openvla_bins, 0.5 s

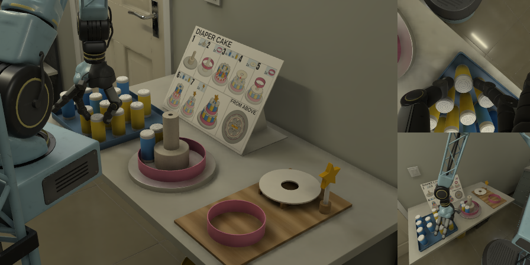R -305 -52 1672, -5 88 48, -96 -18 23, 39, tips 0 -33 176, 30 124 157, 0 30 178, -30 124 157. Base. Camera 839, 0 -88 -47

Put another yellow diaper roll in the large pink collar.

138 102 102 128 131 130 28 128 138 125 128 117 136 128 114 123 128 117 136 128 128 128
